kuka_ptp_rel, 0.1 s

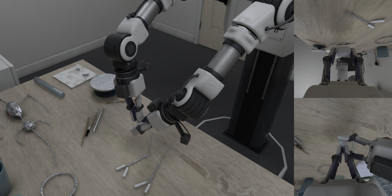R joints 109 -13 43 17 -66 -9, 712 -63 143, -5 20 -98, -24 95 21, 6. L joints 108 -16 60 -109 46 67, 709 -55 107, 17 -69 -71, 97 24 0, 43. Torso joints 614. Camera 1115 382 659, -57 -57 -60, -71 71 0

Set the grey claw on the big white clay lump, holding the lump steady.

R: PTP_REL {A1 -0.24, A2 -0.10, A3 0.14, A4 0.03, A5 0.40, A6 -0.01}
R: GRIP(4.1)
L: PTP_REL {A1 0.04, A2 -0.01, A3 0.07, A4 0.05, A5 -0.01, A6 -0.05}
L: GRIP(41.0)
